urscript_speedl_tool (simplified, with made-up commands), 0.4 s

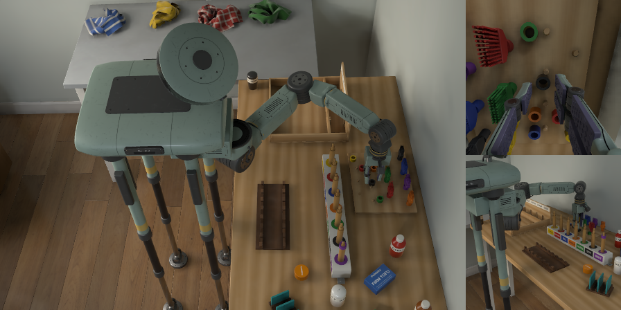R 401 1626 1208, 0 100 0, -100 0 3, 33. Base. Camera 1680, -5 77 63, 100 7 0

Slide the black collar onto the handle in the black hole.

speedl(in_tool([0.002, 0.000, 0.040, 0.00, 0.00, 0.00]), a=5)
rq_move(224)
set_base([0.000, 0.000, 0.000])
